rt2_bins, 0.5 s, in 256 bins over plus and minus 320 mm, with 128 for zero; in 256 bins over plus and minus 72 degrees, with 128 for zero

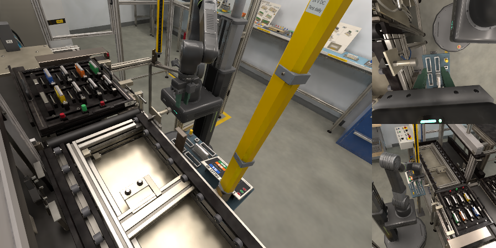R 246 198 212, 1 -1 -100, -99 -11 -1, 34. Base. Camera 652 712 686, -49 -56 -67, -82 56 13

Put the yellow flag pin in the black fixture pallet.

0 104 137 85 128 128 128 175 128 128 128
